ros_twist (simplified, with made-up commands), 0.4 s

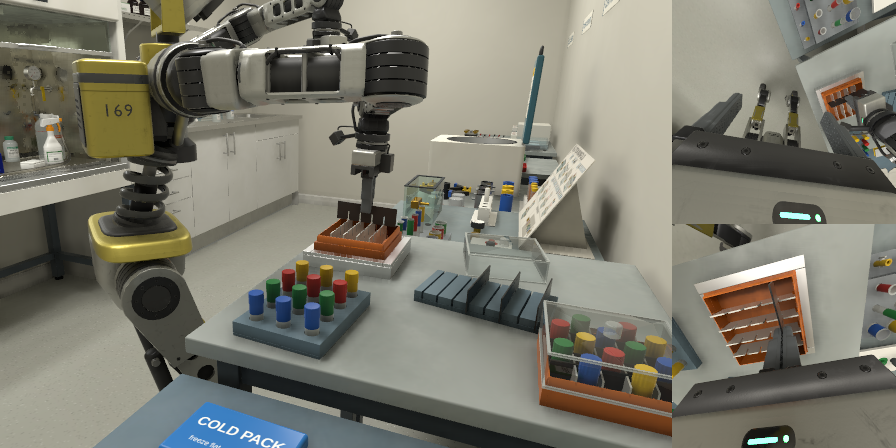R 372 -209 100, -2 3 -100, 78 63 0, 1. L 402 27 326, 0 0 -100, 0 -100 0, 110. Base. Camera -175 -983 337, 50 82 -28, 86 -51 3

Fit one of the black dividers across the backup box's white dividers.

right_twist: {linear: {x: 0.001, y: -0.004, z: -0.016}, angular: {x: 0.00, y: 0.00, z: 0.00}}
right_gripper: {position: 0.000}
left_twist: {linear: {x: 0.000, y: 0.000, z: 0.000}, angular: {x: 0.00, y: 0.00, z: 0.00}}
left_gripper: {position: 0.110}
cmd_vel: {linear: {x: 0.000, y: 0.000}, angular: {z: 0.000}}
